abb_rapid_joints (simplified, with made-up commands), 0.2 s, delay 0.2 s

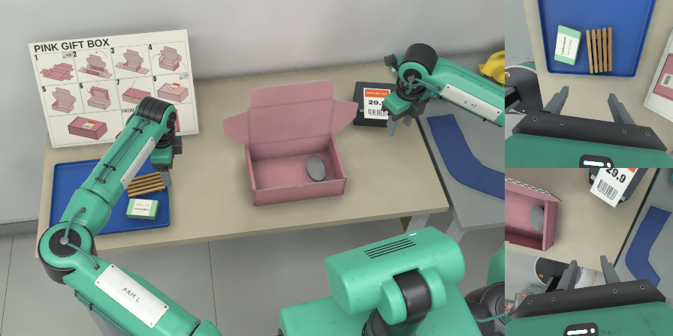R joints 106 49 -88 97 -78 103 -149, 588 -272 197, 0 0 -100, 34 -94 0, 45. L joints 104 45 -101 84 100 -90 115, 668 305 105, 0 0 -100, 97 -23 0, 77. Torso joints 465. Base. Camera -208 282 1286, 57 -13 -81, -24 -97 -1
T_ROB_R: MoveAbsJ [105.9,48.6,-87.7,97.4,-77.6,102.5,-149.4], v10, fine, tool0;
T_ROB_R: g_MoveTo 44.5;
T_ROB_L: MoveAbsJ [103.7,44.8,-100.5,83.7,99.8,-89.9,114.6], v10, fine, tool0;
T_ROB_L: g_MoveTo 77.2;
Set_torso [465.0];
Set_base [0.0,0.0,0.0];

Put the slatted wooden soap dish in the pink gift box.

T_ROB_R: MoveAbsJ [105.9,48.7,-87.7,97.5,-77.6,102.5,-149.3], v10, fine, tool0;
T_ROB_L: MoveAbsJ [101.0,46.6,-103.8,74.4,98.7,-86.2,120.5], v200, fine, tool0;
Set_base [0.1,0.0,0.0];
